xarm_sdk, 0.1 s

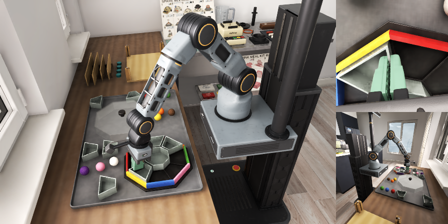R 484 214 43, 16 7 -98, 39 -92 0, 2. Base. Camera 419 869 753, -7 -80 -59, -99 12 -5
arm.set_servo_cartesian([483.7, 214.3, 43.3, -179.9, -10.3, 22.9])
arm.set_gripper_position(21)
base.move(0.0, 0.0, 0.0)

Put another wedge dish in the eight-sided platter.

arm.set_servo_cartesian([483.7, 214.4, 42.3, -179.9, -10.3, 22.8])
arm.set_gripper_position(129)
